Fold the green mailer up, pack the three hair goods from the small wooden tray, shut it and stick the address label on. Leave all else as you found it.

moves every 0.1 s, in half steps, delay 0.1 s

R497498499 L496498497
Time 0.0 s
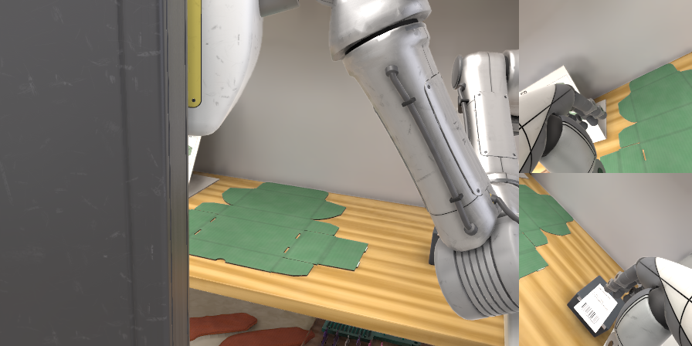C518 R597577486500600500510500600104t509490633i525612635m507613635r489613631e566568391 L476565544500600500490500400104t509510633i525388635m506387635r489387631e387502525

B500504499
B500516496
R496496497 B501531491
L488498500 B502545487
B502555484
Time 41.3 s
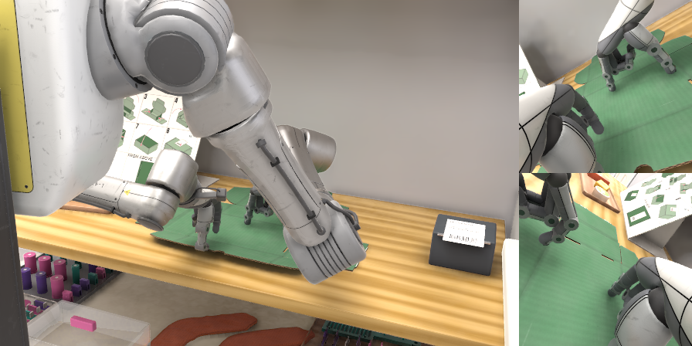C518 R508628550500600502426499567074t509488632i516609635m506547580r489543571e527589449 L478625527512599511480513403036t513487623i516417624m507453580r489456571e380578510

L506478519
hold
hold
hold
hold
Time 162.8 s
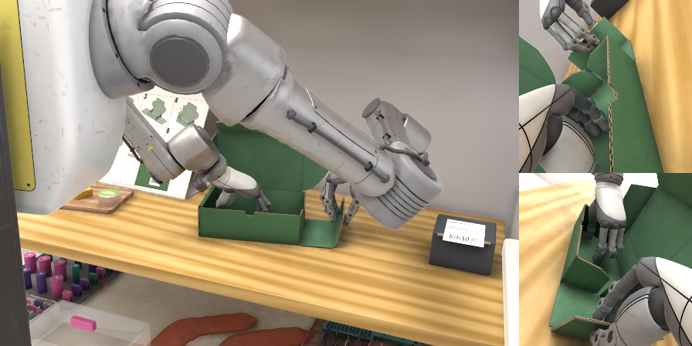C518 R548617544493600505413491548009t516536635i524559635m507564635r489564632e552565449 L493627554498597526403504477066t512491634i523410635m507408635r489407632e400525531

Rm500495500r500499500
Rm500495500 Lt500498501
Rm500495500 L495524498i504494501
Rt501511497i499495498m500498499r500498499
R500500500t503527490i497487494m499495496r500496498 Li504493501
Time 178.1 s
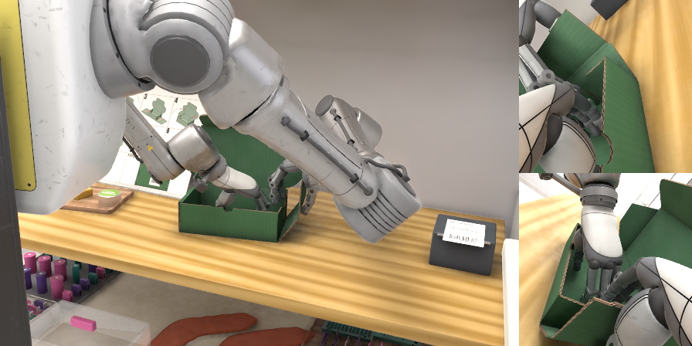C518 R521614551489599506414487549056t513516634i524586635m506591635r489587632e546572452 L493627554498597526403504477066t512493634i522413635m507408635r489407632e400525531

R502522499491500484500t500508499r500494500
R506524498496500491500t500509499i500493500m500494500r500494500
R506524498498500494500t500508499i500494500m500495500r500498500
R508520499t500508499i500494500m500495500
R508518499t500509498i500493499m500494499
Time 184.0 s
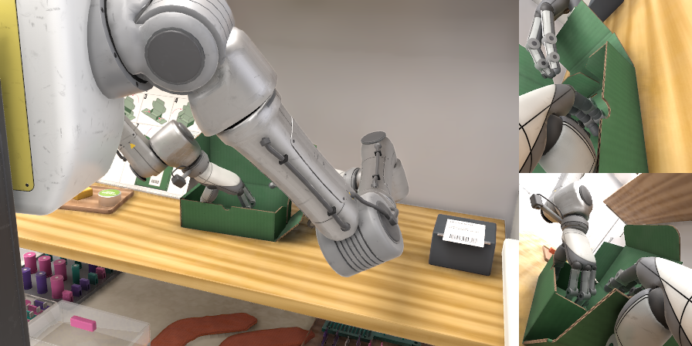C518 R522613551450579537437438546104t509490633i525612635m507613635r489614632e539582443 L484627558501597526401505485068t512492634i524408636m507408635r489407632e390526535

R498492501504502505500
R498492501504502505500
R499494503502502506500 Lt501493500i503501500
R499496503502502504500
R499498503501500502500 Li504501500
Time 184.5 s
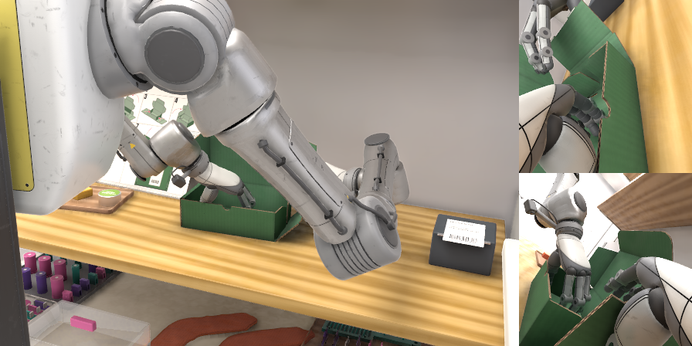C518 R522611552448575540440434545104t509490633i525612635m507613635r489614632e538584442 L484627558500597526401505485068t512492634i524408636m507408635r489407632e390526535

R500500500 Lt501492501
hold
L495530498i503501501
L495516498
L495500498t501492500
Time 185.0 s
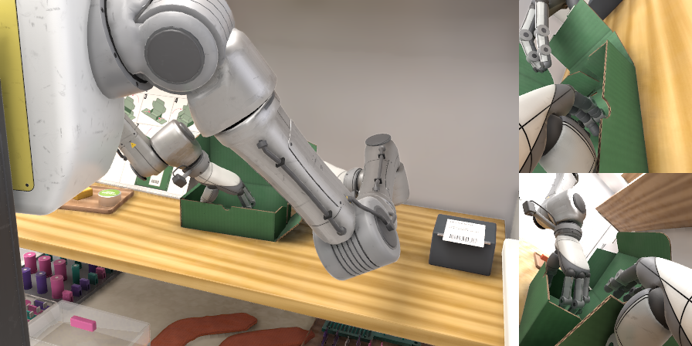C518 R522610552447574541441433545104t509490633i525612635m507613635r489614632e538584442 L484627558499597526401504484067t512491634i525407635m507408635r489407632e391525535

L496496511499508503500i503503501
L496498521499514503500t500500499
R496496495 L495506518501512502500t499505500i500502501
L494516507t499506499
L496526500t499505500i499501500
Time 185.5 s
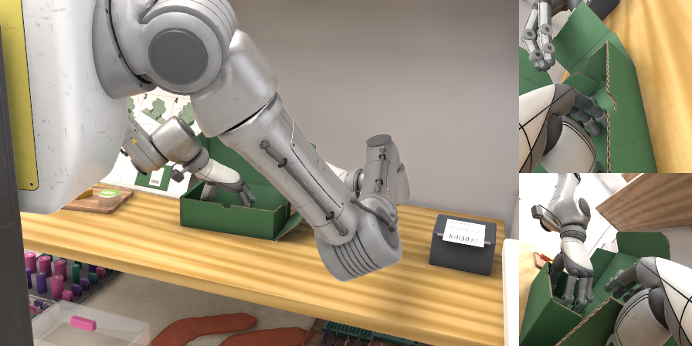C518 R523611552447574541441433545104t509490633i525612635m507613635r489614632e538584441 L484626562501597525400503491061t513485634i528408636m507408635r489407632e390525535

R498500501 L496534502i499501500
R495494504504504505500 L496534502i498501500
R491488508509506511500
R486482508511506515500 Li499500500
R485478505512502517500
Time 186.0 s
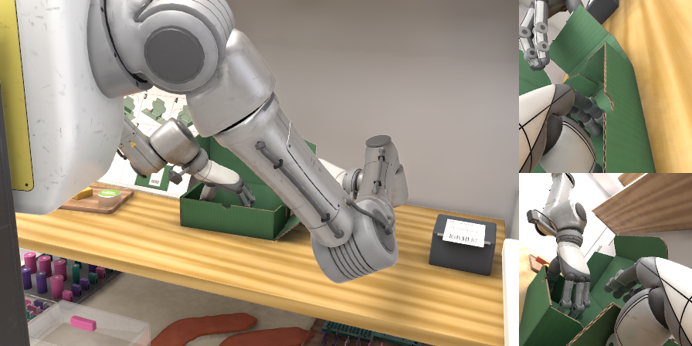C518 R521609552445571544444430544104t509490633i525612635m507613635r489614632e536585441 L484627561503597526400505493066t512490634i526409635m507408635r489407632e389527535

R482476503513500516500 Li499499500
R482478503513500514500 L493532503i499499501
R478482505510500513500
R478488505507500510500 Li499499501
R481492506505500507500t500502501 Li500500501
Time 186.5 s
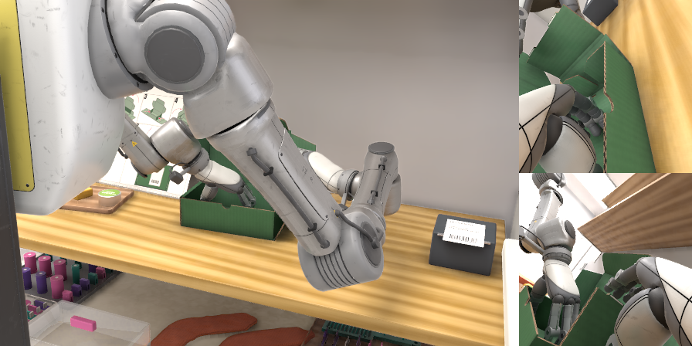C518 R517603553437558552455419537104t509488632i525612635m507613635r489614632e531589440 L484627561502597526400504492067t512491634i524407635m507408635r489407632e390527535

R486494504504500505500
R492498501t500503501 Lt500499501i501501501
Ri500496501m500499500r500498500
R509494496497500499500t500502501i500493501m500495500r500495500
R523486488496500495500i500490501m500492500r500492500
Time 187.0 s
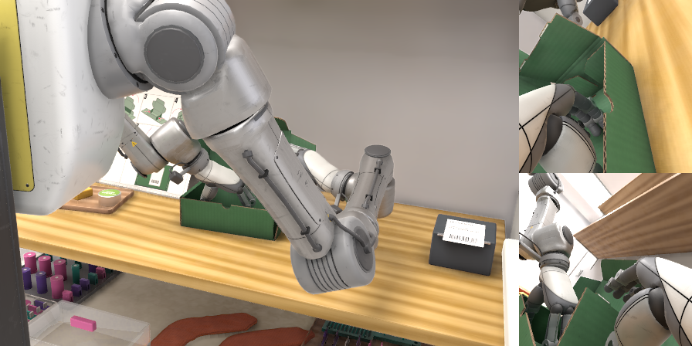C518 R514601553435555553457416534104t509489633i525611635m507613635r489613632e529590440 L484627561502597526400504492067t512490634i524407635m507408635r489407632e390526535

R534482483494500492500i500489500m500489500r500490500 Li502501501
R536484482492500492500i500490500m500489500r500489500 Li502502501
R537488484493500494500i500490499m500489500r500489500
R537490484495500493500i500491500m500489500r500489500
R537494486495500493500i500496500m500495500r500495500
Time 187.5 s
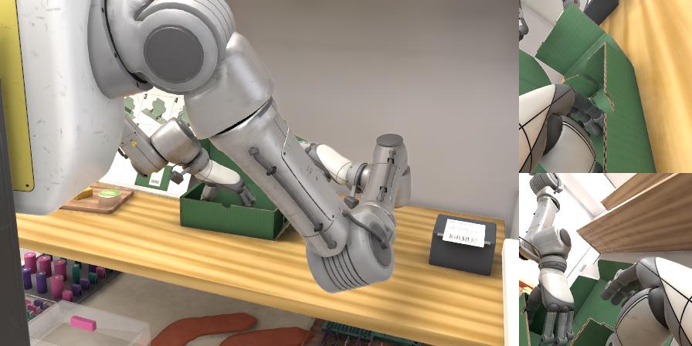C518 R522598549439561551453420538091t509490633i525595636m507598635r489598631e535587437 L484627562502597526400504492067t512490634i524407636m507408635r489407632e390527535

R538496488492500492500i500497500m500495500r500495500e530478494
R540500487492500492500t500507502i500498500m500499500r500496500e530476494 Lt500499499
R540502487495500493500t501522503i499490499m500495499e524480496
R541504489496500495500t501504500i500499500m500498500r500499500 Li502503500
R540506491496500495500t500501499 Lt500499500
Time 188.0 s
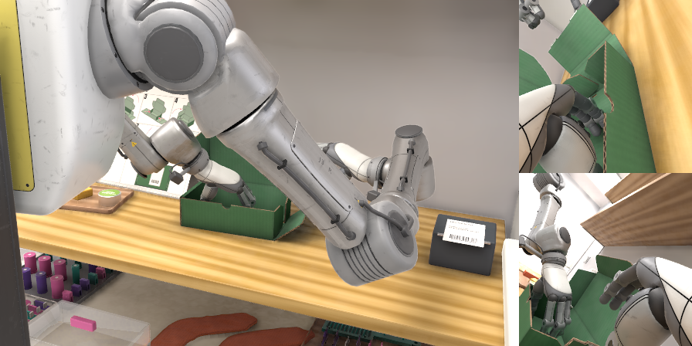C518 R532597545442567547448425542075t510497635i525587635m506590635r489589632e542582435 L484627562502597526400504492067t512491634i524407636m507408635r489407632e389527535

R540506491496500495500t500497498
R540510491496500495500t501506499
R540512491t502510500 Lt500499501
R536512493498500496500t502510500 Li502504501
R524510496t500509501i500495500m500497500
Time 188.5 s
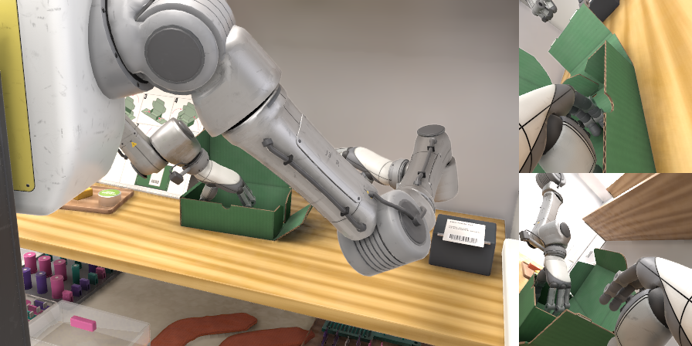C518 R543599542445570546446428544067t511505634i525588635m506589635r489589631e546578436 L484627562502597526400504492067t512491633i525407635m507408635r489407632e389527535

Rt501525498i499486499m500492499
Rt500501500i500501500m500501500 Lt500498501
Rt500498499m500503500 Li502504501
hold
L492532501500500504500
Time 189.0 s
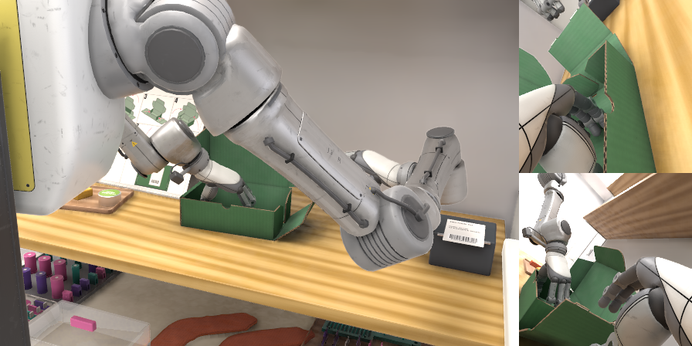C518 R546600541446571545445429544053t513517634i525585635m506587635r489589631e547577436 L484627562501597526400504491067t512490634i525407635m507408635r489407632e390527535

Rt500499500
R498502505
Li502505501
hold
hold
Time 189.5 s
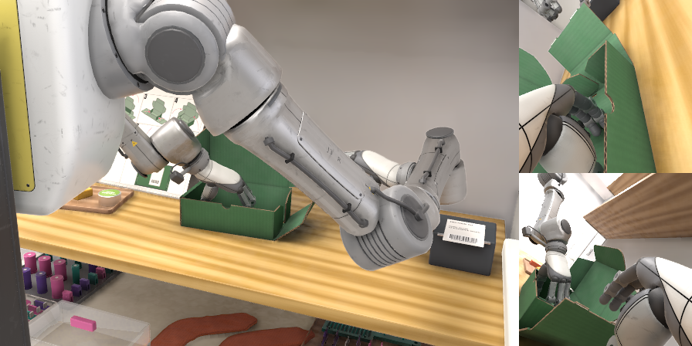C518 R546601542446571545445429544059t513513634i525588635m506589635r489589631e546577437 L484627562501597526400504491067t512490634i525407635m507408635r489407632e390526535

R506522508497496497500
R510546518496494495500
R499558522495496493500 Lt500499500
R480554520
R460532517
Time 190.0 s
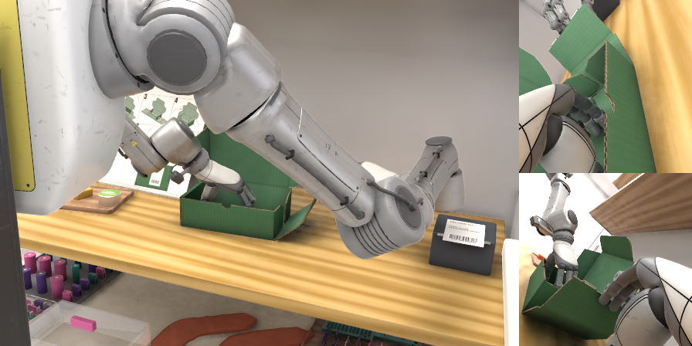C518 R547610545446573542442432544059t513513634i525588635m506589635r489589631e546576443 L484627562502597526400504491067t512491634i525408636m507408635r489407632e390527535

R447508519501500502500 Li501505500
R441488519502500506500 Lt500498499
R441480519506500508500e483520492
R440482517508500509500e482520493 Li501506501
R440486517508500509500
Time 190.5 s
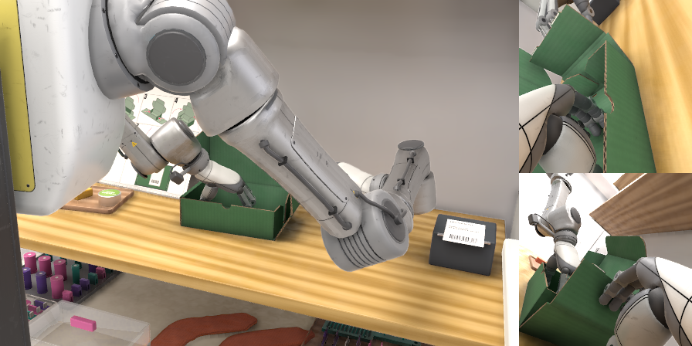C518 R533609549444570544444429543059t513513634i525588635m506589635r489589631e540581443 L484627562502597526400504491067t512491633i525407635m507408635r489407632e390527535

R441490519506500508500i500501500
R441496519 Lt500498501i501507501
R451500517
R462502512 Lt500498501
R479500507501500502500i500501500
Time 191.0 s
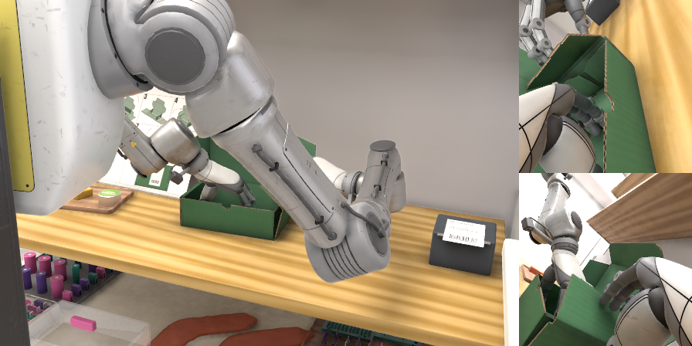C518 R519607553441566546447425540059t513513634i525588635m506589635r489589631e535586443 L484627562502597526400504491067t512491634i525407635m507408635r489407632e389527535

hold
Li501507501
Ri501501500
R499502503 L492532501500500504500
L491530500500502496500t500497501
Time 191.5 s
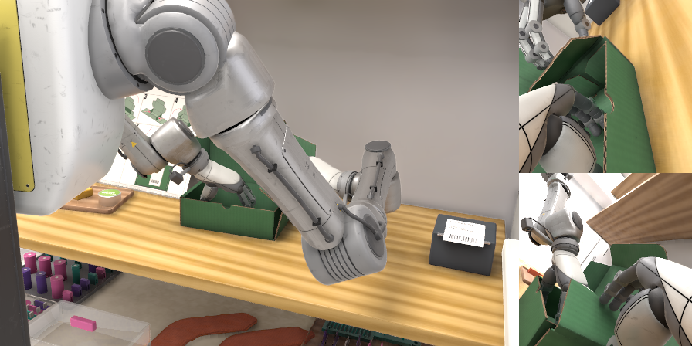C518 R518607554440565546448424540059t512513634i525589635m506589635r489589631e533587443 L484627562502597526400504492067t512491634i525408636m507408635r489407632e389527535

L488526498503504486500i501504500m500502500r500501500
Ri500499500 L485526500503504486500t500499500i500498499m500500501r500503500
L486528502t501484499i499504499m500506500r500505500
R494500502i499499500 L492528501t502471495i498514498m500510499
R491502504 L496528500498502494500t503464492i498521497m500513497
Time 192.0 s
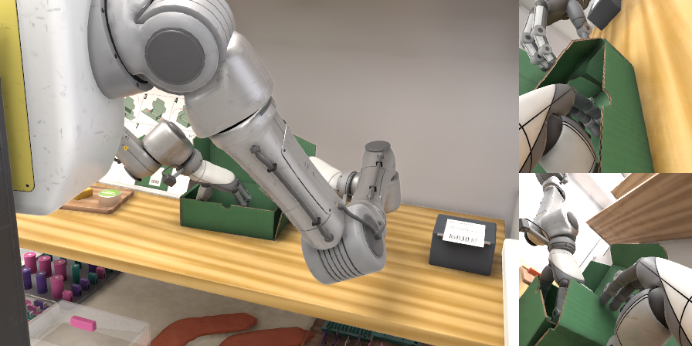C518 R517607554440565546448424540060t512513634i525589635m506589635r489589631e533587443 L482627562506596528401509493055t513483633i525413635m507411635r489410632e383531536

R487502506 L504530498496500502500t499504501i500496500m500499500
R489502505 L513530499496496511500t498512502
L506526498497496512500t495527504i502481503
Lt495529504i503476504
L495528498t495529503i503472504
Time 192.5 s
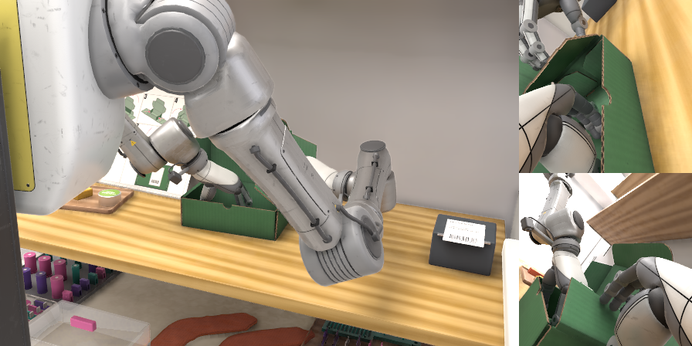C518 R516608554440565546448424540060t512513634i525589635m506589635r489589631e533587443 L483627562499597526400502491034t515472631i523430632m507413635r489412632e390525535

R494500502 Lt495529501i504471503
Lt495528500i504470502
Lt496523499i504469501
Lt499504500i505470501
Lt502487501i505470501
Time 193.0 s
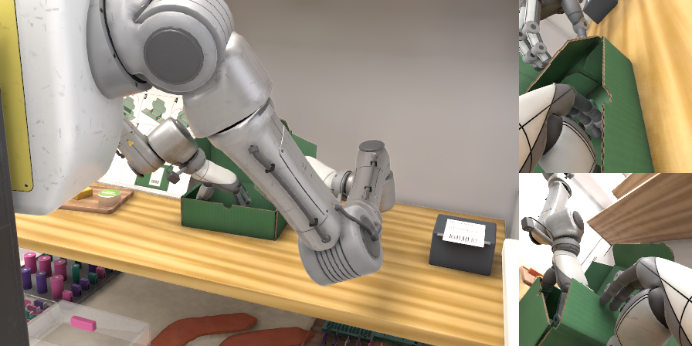C518 R515607554440565546448424540060t512513634i524589635m506589635r489589631e532587443 L482627562501597526400504492071t510503633i524420633m507413635r489412632e388526535

Lt503483501
R501502502499500498500t500502501 Lt503483500i505470500
R496502506492500491500 Lt502487499
R488504512482500479500 Lt502487499i503489498
R482504514477500471500 Lt502487500i503495499
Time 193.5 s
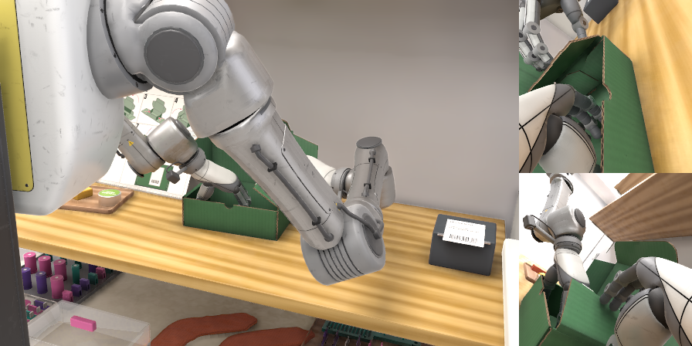C518 R515608555443570544444428542060t512512634i525589635m506589635r489589631e533587443 L482627562501597526400504492070t512492633i526398635m507413635r489412632e388526535

R484506513476502469500t500503499i500498500m500499500r500498500 Lt502486500i503498500
R484508513476500469500t501509499i500496500m500498500r500494500 Lt502485500i502502500
R485510511476500469500t501509499 L502530495t503484500i502505501
R489510509476500469500t500508500 Lt503482500i502508501
R491512508478500470500t500508500 Lt503481500i502510502
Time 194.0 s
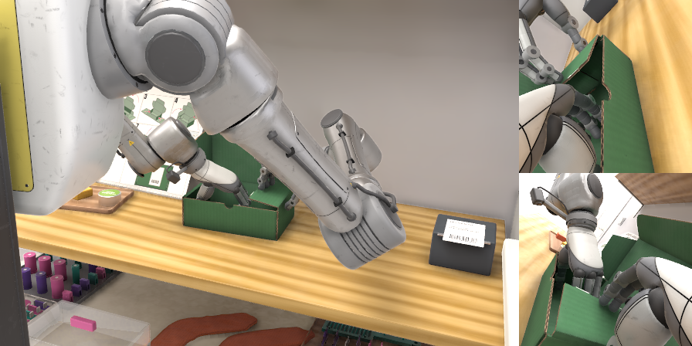C518 R513610556466590526428457555058t512512634i525586635m506587635r489584632e540580446 L482627562501597526400503492069t512491634i526399634m507413635r489412632e389526535

R492514506478500468500t500507500 Lt503481499i501512501
R492516506476500469500t500506500 Lt503480499i501515501
R494516507477502473500t500509500i500497500m500497500r500498500 Lt503480499i501517501
R495518504481502476500t501510499i500496500m500496500r500497500 Li501519501
R498522501485500480500t501511499i500495500m500496500r500496500 Lt503480498i500522500
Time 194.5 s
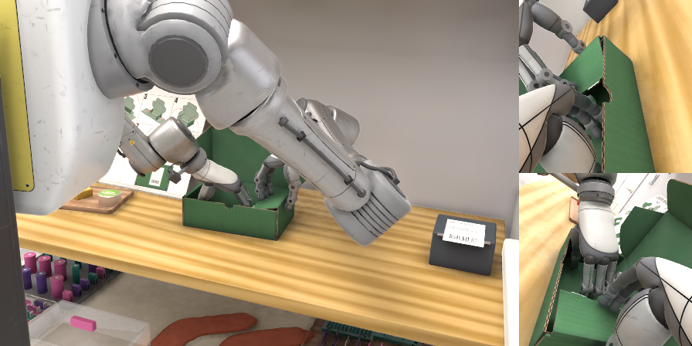C518 R513614557491599507422488561052t513516634i525583635m507586635r489583632e543574453 L482627562501597526400503492066t512488634i526400635m507413635r489412632e389526535

R498524501490500487500t501512498i500494499m500495499r500496500 Lt503480498i500524500
R500528500494500492500t501512498i500494499m500495499r500498499 Li500525499
R500526500496500495500t501512498i500495499m500495499r500498499 Li500527499
R501522497t501513498i500496500m500496500r500498500 Li500527498
R501518497t501513498i500496500m500496500r500499500 Lt501492499i500526498
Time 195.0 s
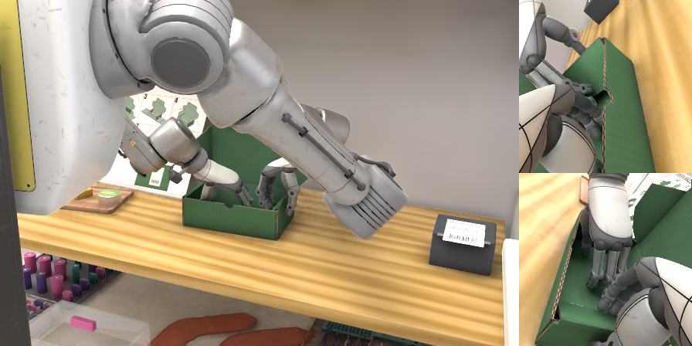C518 R514619556500600501421500561037t514524633i524575634m506579634r489580631e542573457 L483627562502597526400504492049t514476633i525408635m507413635r489412632e389526535

R501516497t501513498i500495499m500496500r500499500 Lt500498500i500524497
R502514499501500502500t500513498i499494499m500495500r500498500 Lt499504501
R503512497505500507500t500513497i499494499m500495499 Lt499508501i501510499
R507510495507500510500t500513497i499495499m500494499r500497500 Lt498512502i501501501
R507510495507500512500t500514497i500494499m500493499r500496499 Lt497515502i501498502
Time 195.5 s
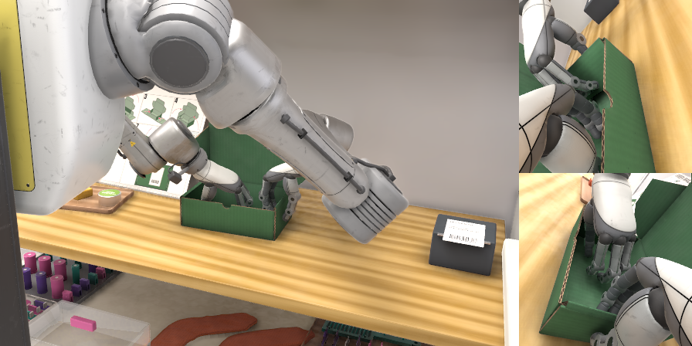C518 R515622555497600503421496561023t516533632i524569634m507575635r489580631e542574455 L483627562501597526400504492033t515470632i525429633m507413635r489412632e389527535

R507508495511502515500t500513496i500493498m500492498 Lt497517502i501494502
R508506494512502517500t500513496i500491498m499491498r500495499 Lt497520502i501490503
R508504492514502518500t500515495i499490497m499490497 Lt496522502i501487503
R508502492515502520500t500514496i499489497m499489497 Lt496523501i502484503
R507500495515502520500t500515495i499488496m500488496r499494499 Lt496524501i502482503
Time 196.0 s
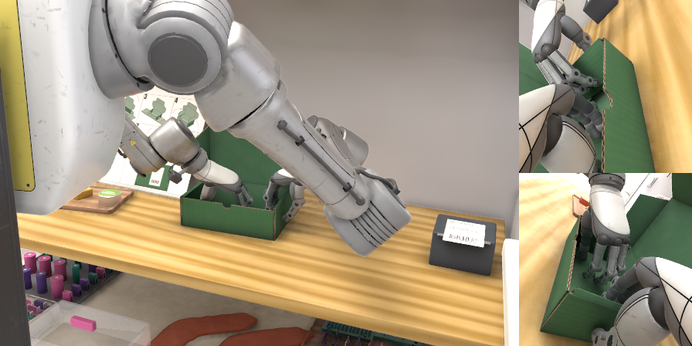C518 R516622555484598514422479559018t517537632i525568634m506575636r489580631e542577450 L483627562501597526400503492039t514475633i524428633m507413635r489412632e389526535

R507500495512500519500t500516495m500488496 Lt496524500i502479503
R505500496511502515500t500517494i498487495m500487495r500493499 Lt497520500i502477503
Rt500518494i498486496 Lt498516500i502475503
Rt500520493i498486495m499487495r500493498 L496530500501498502500t500498500i503473502
R504500498501502502500t500521492i498486495r500492498 Lt502488501i503471502
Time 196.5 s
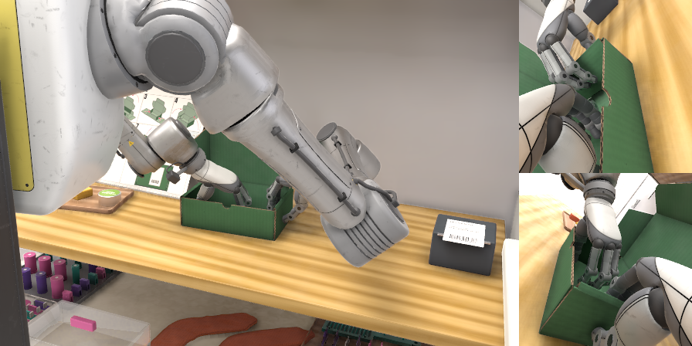C518 R516622555473594522425465557016t517537632i525566634m507573635r489579632e541579446 L482627562502597525400504492067t510501634i524425633m507413635r489412632e388526535

Rt500522491i498486494m499487495 Lt502485500i503469501
Rt500524490 Lt503484500i503470501
Rt500525490i498485494 Lt502486500
Rt500525489r500494499 Lt502487500
Rt501526489m499488495 Lt502488500i504484499
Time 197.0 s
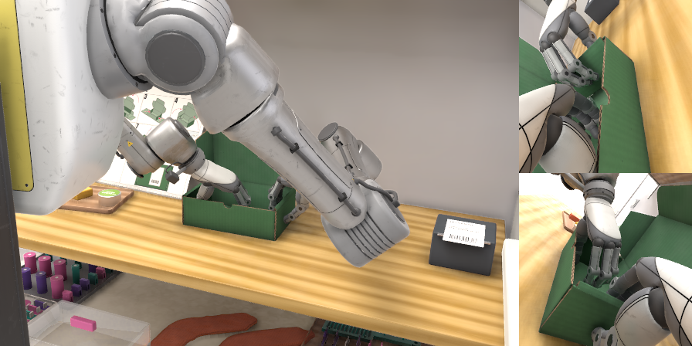C518 R517622554473594522426465557014t517537632i525565634m507571635r489577631e541579446 L482627562502597526400504492064t512490634i524407636m507413635r489412632e387527535

R498500501502500504500t501527488i498485494r500493499 Li504488499
R499500498503500507500t501528488i498484494m499487495 Lt502488499i504492499
R499500498507502510500t501529487i497484493r500493498 Li504495499
R500500500506502508500t501530486i497483493m500487494r500492498 Lt502487499i503499500
Rt501531486 Lt502486500i502504501
